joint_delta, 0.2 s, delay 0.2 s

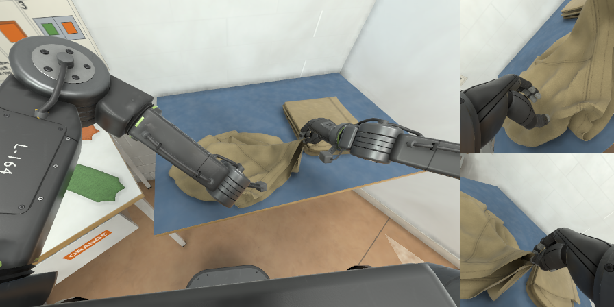R joints 111 84 -126 136 33 -43 65, 464 -269 161, 27 5 -96, 94 20 28, 0, tips 13 40 103, 18 50 105, 3 41 106, -11 39 102, -23 40 92. L joints 105 3 -126 122 50 -77 134, 397 -29 74, 3 0 -100, -100 -3 -3, 34, tips 13 -16 104, 18 -62 105, 4 -63 105, -11 -63 102, -23 -64 92. Torso joints 684. Base. Head -5 52. Camera 127 -9 567, 60 -6 -79, -9 -100 0

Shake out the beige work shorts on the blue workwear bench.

R478476493500477491534501t506537471i499476488m501487491l500500500 L523457523523533483527501t500500500i500500500m500500500r500500500l500499500
